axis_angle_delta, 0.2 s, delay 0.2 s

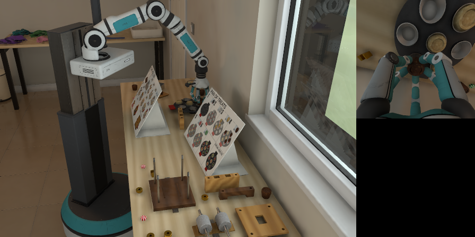R 524 382 916, 0 0 -100, -2 100 0, 35, tips 0 -25 146, 25 -8 146, 15 21 146, -15 20 146, -24 -8 146. Base. Camera 1236 -1414 1773, -39 80 -46, 90 43 0

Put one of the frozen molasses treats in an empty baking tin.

position: 0.0 0.0 -2.2; rotation: 0.50 -0.87 0.01 0.2; gripper: 3.5; thumb: 0.0 -0.1 0.0; index: 0.1 0.0 0.0; middle: 0.0 0.1 0.0; ring: 0.0 0.1 0.0; little: -0.1 0.0 0.0
base: 0.0 0.0 0.0
